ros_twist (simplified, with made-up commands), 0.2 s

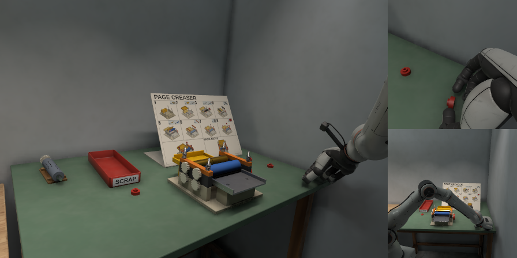R 614 -517 9, 49 28 -83, 50 -86 0, 21, tips 24 37 155, 24 96 156, 9 62 105, -14 58 93, -31 55 85. Base. Camera 56 250 335, 87 -45 -20, -44 -89 8

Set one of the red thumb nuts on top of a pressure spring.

twist: {linear: {x: 0.001, y: 0.005, z: -0.009}, angular: {x: 0.01, y: -0.04, z: 0.07}}
gripper: {position: 0.020}
thumb: {thumb_x: 0.000, thumb_y: 0.000, thumb_z: 0.000}
index: {index_x: 0.000, index_y: 0.000, index_z: 0.000}
middle: {middle_x: 0.000, middle_y: 0.000, middle_z: 0.000}
ring: {ring_x: 0.000, ring_y: 0.000, ring_z: 0.000}
little: {little_x: 0.000, little_y: 0.000, little_z: 0.000}
cmd_vel: {linear: {x: 0.000, y: 0.000}, angular: {z: 0.00}}
